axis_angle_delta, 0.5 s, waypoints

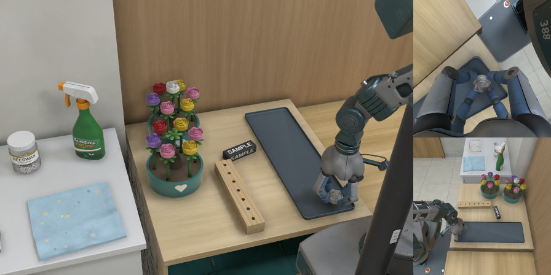R 307 10 47, 0 0 -100, -12 99 0, 35, tips 0 -27 156, 27 0 157, 0 27 157, -26 0 157. Base. Camera -561 643 1059, 74 -24 -63, -29 -96 2

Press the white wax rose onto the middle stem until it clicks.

position: 7.8 13.6 8.8; rotation: -0.56 0.83 0.10 0.1; gripper: 2.0; thumb: 0.0 0.8 -0.3; index: -1.4 0.0 -0.6; middle: 0.0 -1.4 -0.6; ring: 1.3 0.0 -0.5
base: 0.0 0.0 0.0
